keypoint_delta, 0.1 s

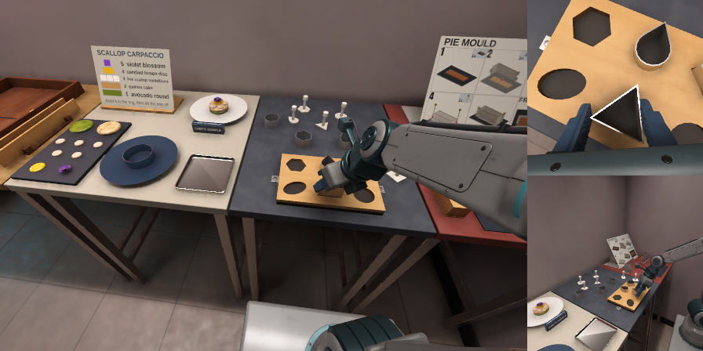R 161 432 382, -17 89 42, 93 0 38, 51. Base. Camera 485, 0 72 69, 100 0 0

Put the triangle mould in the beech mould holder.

R500506500509500504491500496 B500500500
